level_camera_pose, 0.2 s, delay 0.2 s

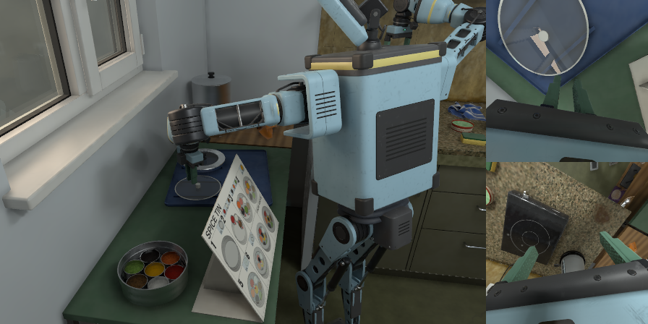R 672 377 1699, 0 100 0, -87 0 -49, 110. L -187 729 1212, 1 100 -1, 60 -1 -80, 22. Base. Camera 832, 0 48 88, 100 0 0
R668594675500600500413500451110 L453682553501600499560499420022 B500500500

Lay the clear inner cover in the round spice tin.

L456683571501600500559499420022
